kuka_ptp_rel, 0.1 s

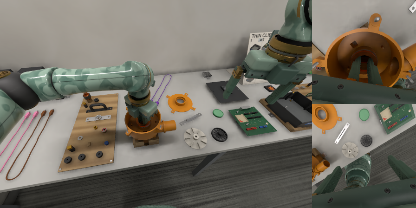R joints 133 60 -103 119 151 -118 108, 419 -267 1057, 0 0 -100, -17 -98 0, 110. L joints 95 23 -88 107 121 -111 82, 441 51 899, -1 0 -100, -62 -78 1, 16. Torso joints 259. Base. Head 0 48. Camera 179 0 1291, 67 0 -74, 0 -100 0

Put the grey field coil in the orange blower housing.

L: GRIP(25.5)
